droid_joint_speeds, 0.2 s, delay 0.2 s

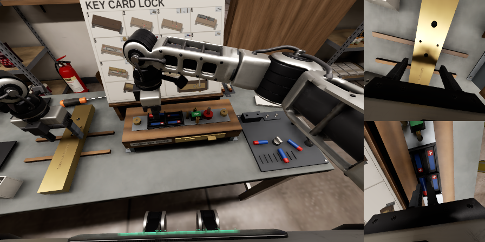R joints 78 0 -82 80 -103 95 -17, 417 75 111, 0 0 -100, -99 -11 0, 13. L joints 83 79 -100 110 -97 75 38, 369 380 57, 0 0 -100, 10 -99 0, 80. Torso joints 390. Base. Head -1 53. Camera 114 -2 467, 60 -1 -80, -2 -100 0

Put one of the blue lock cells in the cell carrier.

[0.00, 0.00, 0.00, 0.00, 0.00, 0.00, 0.00, 0.75, 0.00, 0.00, 0.00, 0.00, 0.00, 0.00, 0.00, 0.27, 0.000, 0.000, 0.000, 0.00, 0.00, 0.00]
